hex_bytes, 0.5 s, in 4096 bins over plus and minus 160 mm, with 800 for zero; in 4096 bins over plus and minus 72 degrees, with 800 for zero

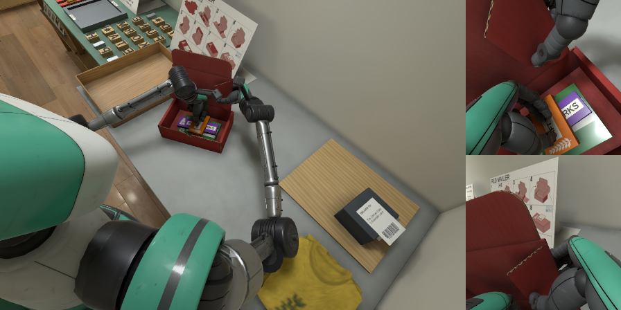R -8 598 614, -74 57 37, 44 -1 90, 22, tips 14 20 124, 21 58 125, 4 56 125, -13 55 122, -28 56 110. L -94 676 562, -7 96 -26, -29 -27 -92, 19, tips 15 -29 125, 23 -62 125, 6 -64 125, -10 -40 66, -21 -39 60. Base. Camera 734, 4 85 52, 100 -4 0

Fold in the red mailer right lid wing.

8037BD800800800800E638068687FC8017CE7F18007D78018037FB7F980480E7FA8038007F4800800800A3880080080080D7D57FB7FE7F2801800800800800800800800800800
